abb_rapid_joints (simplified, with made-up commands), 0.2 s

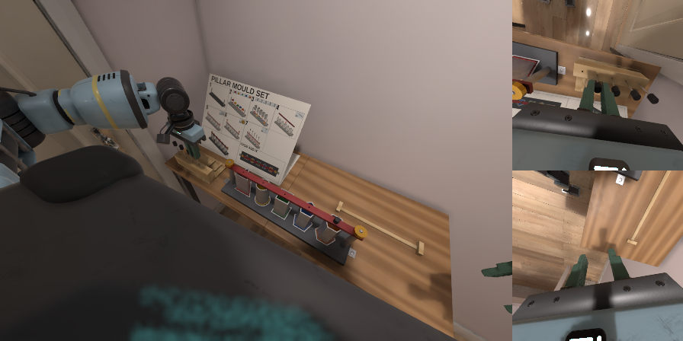R joints 116 72 -93 132 -83 93 -55, 339 -310 211, 0 0 -100, 91 41 0, 38. L joints 100 77 -92 112 86 -84 29, 400 423 121, 0 0 -100, 9 100 0, 13. Torso joints 485. Base. Head 28 51. Camera 123 36 552, 56 30 -77, 47 -88 0
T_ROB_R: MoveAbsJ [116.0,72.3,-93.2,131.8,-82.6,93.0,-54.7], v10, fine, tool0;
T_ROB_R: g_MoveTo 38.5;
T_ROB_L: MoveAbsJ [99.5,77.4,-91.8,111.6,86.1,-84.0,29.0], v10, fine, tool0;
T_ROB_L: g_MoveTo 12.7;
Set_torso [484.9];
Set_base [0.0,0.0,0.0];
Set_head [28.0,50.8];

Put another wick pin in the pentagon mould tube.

T_ROB_R: MoveAbsJ [116.0,72.4,-93.2,131.9,-82.6,93.0,-54.8], v10, fine, tool0;
T_ROB_L: MoveAbsJ [104.6,77.7,-93.9,112.1,88.1,-86.2,29.1], v150, fine, tool0;
T_ROB_L: g_MoveTo 6.7;
Set_base [0.0,-0.1,0.0];
Set_head [27.9,50.8];
